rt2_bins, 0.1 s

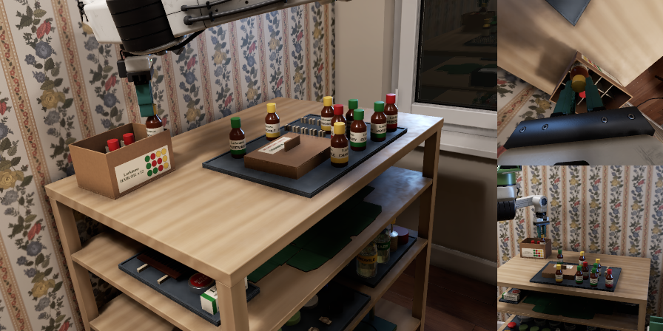R 901 65 156, 0 0 -100, -76 65 0, 23. Base. Camera 50 644 412, 64 -67 -38, -74 -66 -8

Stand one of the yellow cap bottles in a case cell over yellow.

0 128 128 117 128 128 128 254 128 128 128
